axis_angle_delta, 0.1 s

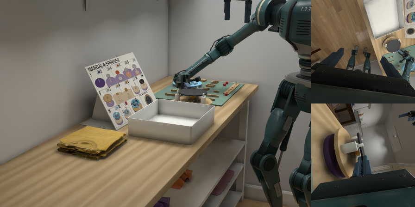R 451 -346 92, 37 93 3, -2 -2 100, 4. L 507 51 477, 0 0 -100, 0 -100 0, 110. Base. Camera 1766 1499 668, -50 -82 -28, -86 52 0

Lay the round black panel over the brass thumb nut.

right position: -0.2 0.2 0.0; rotation: 0.88 -0.44 -0.15 0.1; gripper: 0.0
left position: 0.0 0.0 0.0
base: 0.0 0.0 0.0
